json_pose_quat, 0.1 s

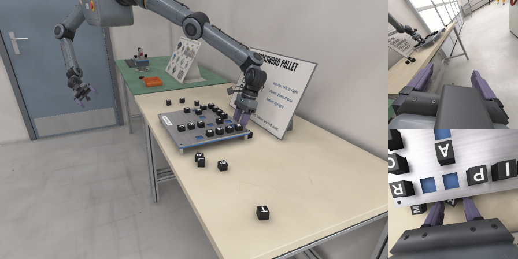R 239 -756 861, -30 8 -95, 25 97 1, 45. L -191 -19 870, 8 -98 -20, -79 6 -60, 94. Base. Camera -478 -1437 1324, 52 73 -45, 81 -58 -2
{"right": {"position": [0.239, -0.756, 0.861], "rotation": [0.155, -0.122, -0.980, -0.022], "gripper": 0.045}, "left": {"position": [-0.191, -0.019, 0.870], "rotation": [0.254, 0.368, -0.681, 0.580], "gripper": 0.094}, "base": [0.000, 0.000, 0.000]}

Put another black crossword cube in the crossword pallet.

{"right": {"gripper": 0.020}}
